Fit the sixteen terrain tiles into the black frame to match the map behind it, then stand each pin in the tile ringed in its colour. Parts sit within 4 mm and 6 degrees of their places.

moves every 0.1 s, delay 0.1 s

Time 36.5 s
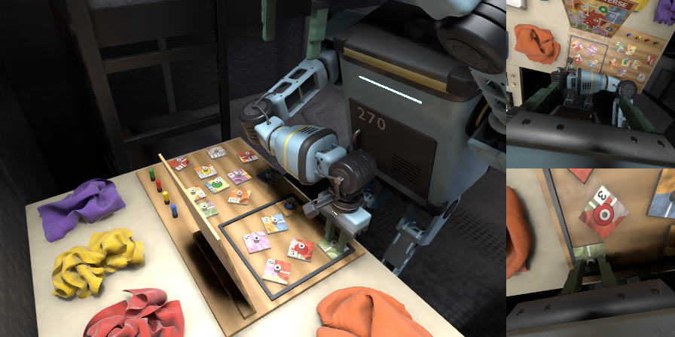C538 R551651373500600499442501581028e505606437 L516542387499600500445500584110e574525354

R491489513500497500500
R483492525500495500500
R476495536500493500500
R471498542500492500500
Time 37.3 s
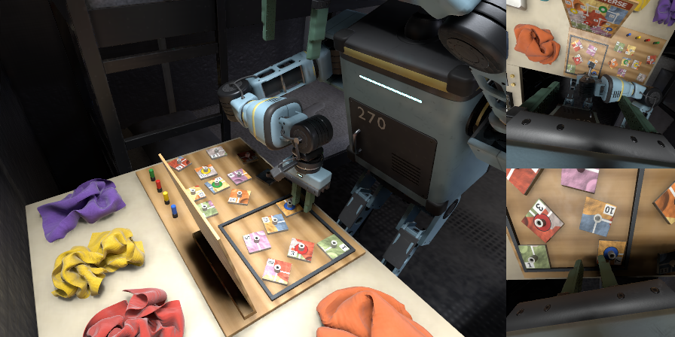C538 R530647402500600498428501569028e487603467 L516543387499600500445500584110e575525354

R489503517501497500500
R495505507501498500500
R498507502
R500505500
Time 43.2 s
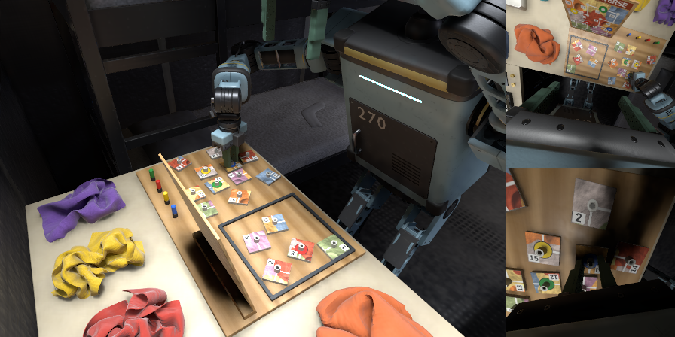C538 R484654453500600499560501580028e494595531 L516542387499600500445500584110e575525354

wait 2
R500491500
R501483499
R503484494500498500500
R506490488500495500500
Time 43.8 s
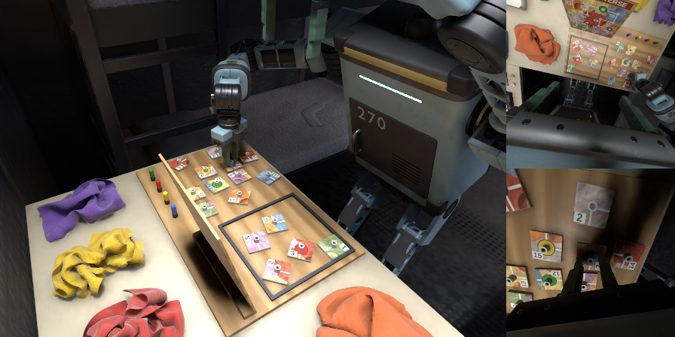C538 R484650453500600499560501580028e494594531 L515542387499600500445500584110e575525354

R511495475500491500500
R515499467500489500500
R513501472500491500500
R508502483500494500500e493502484
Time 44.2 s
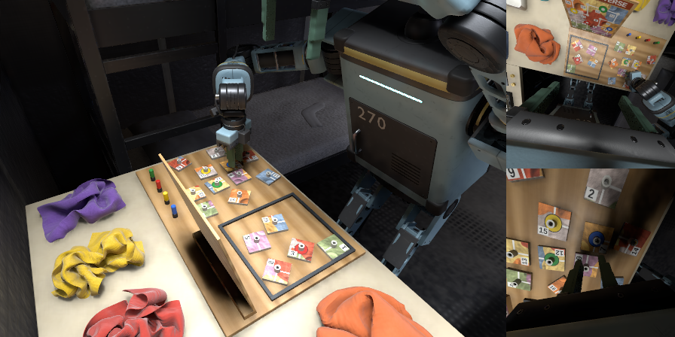C538 R489648442500600499548501588028e489597519 L515543387499600500445500584110e574525354

R503505493500497500500
R501507498
R500505500
R500502500
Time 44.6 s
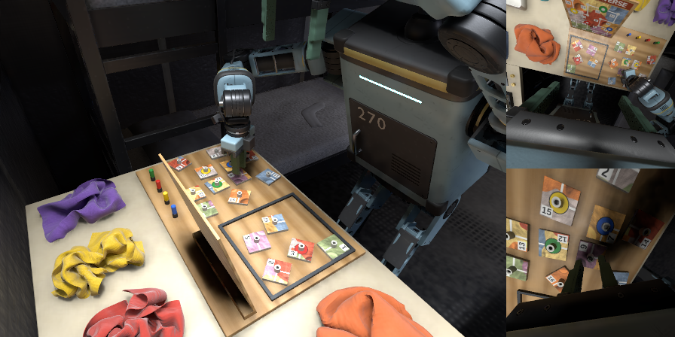C538 R491650439500600499545501589028e488598517 L516542387499600500445500584110e574525354

R500501500
hold
hold
hold
R500504501
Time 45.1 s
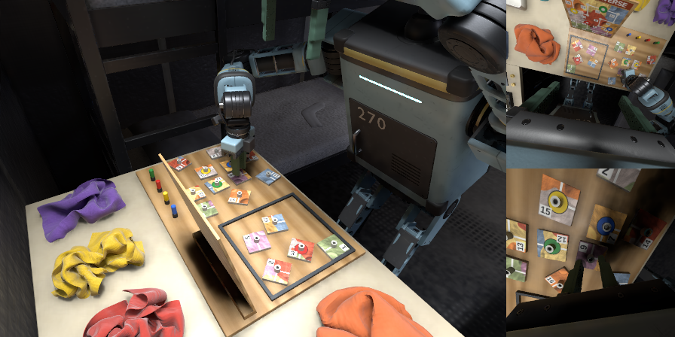C538 R491650439500600499545501589028e488598517 L516542387499600500445500584110e574525354

R500509501
R500510500
R500507500
hold
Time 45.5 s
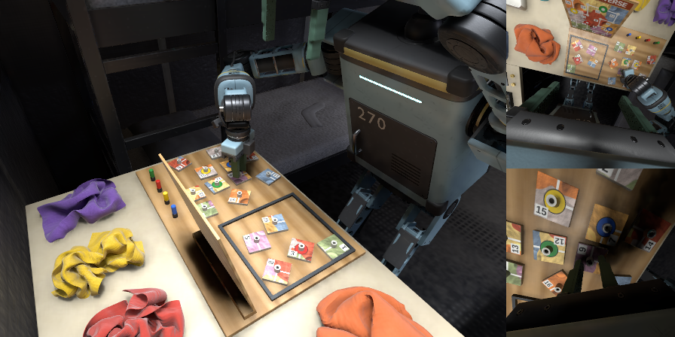C538 R491653439500600499545501589028e489599518 L516543387499600500445500584110e574525354

R500501500
R500500500500500501478
hold
hold
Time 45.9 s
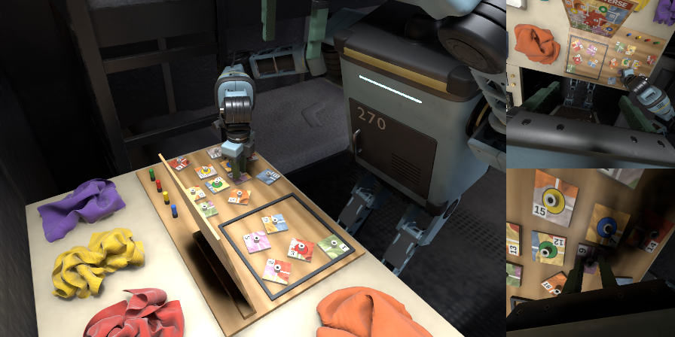C538 R491654439499600498545502589021e489599518 L516542387499600500445500584110e574525354

hold
hold
hold
R500493500
R500487499500499500500
